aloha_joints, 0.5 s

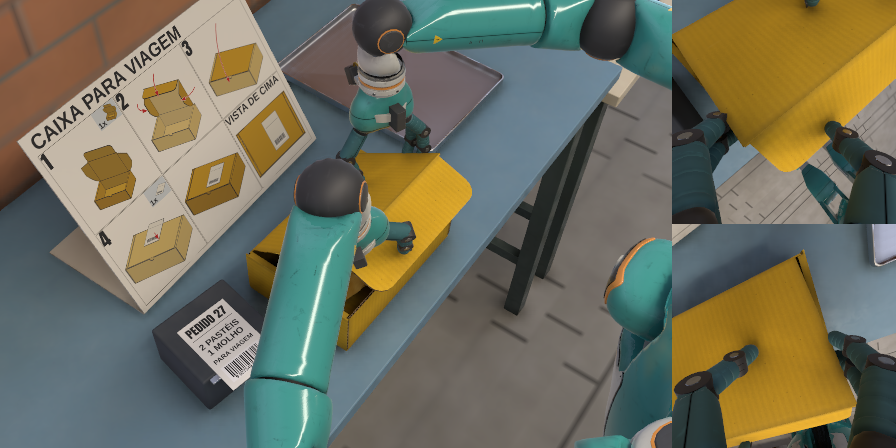R joints 90 34 -59 70 -96 98 -16, 549 -79 143, -7 3 -100, -36 -93 0, 76, tips 0 -36 145, 12 54 147, -12 60 146. L joints 74 52 -48 106 -93 83 -63, 470 75 156, 5 -37 -93, -63 -74 25, 87, tips 0 53 146, 12 -48 147, -12 -53 147. Torso joints 467. Base. Camera 130 600 1013, 37 -50 -78, -80 -59 0
[1.298, 0.900, -0.845, 1.843, -1.626, 1.445, -1.101, 0.69, 0.000, 0.053, 0.146, 0.012, -0.048, 0.147, -0.012, -0.053, 0.147, 1.569, 0.601, -1.037, 1.221, -1.678, 1.717, -0.281, 0.61, 0.000, -0.036, 0.145, 0.012, 0.054, 0.147, -0.012, 0.060, 0.146, 0.467, 0.000, 0.000, 0.000]

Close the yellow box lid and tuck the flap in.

[1.337, 0.860, -0.978, 2.041, -2.059, 1.467, -0.754, 0.66, 0.000, 0.054, 0.146, 0.012, -0.040, 0.147, -0.012, -0.053, 0.147, 1.579, 0.588, -1.045, 1.224, -1.682, 1.718, -0.267, 0.61, 0.000, -0.049, 0.146, 0.012, 0.049, 0.146, -0.012, 0.055, 0.147, 0.467, 0.000, 0.000, 0.000]
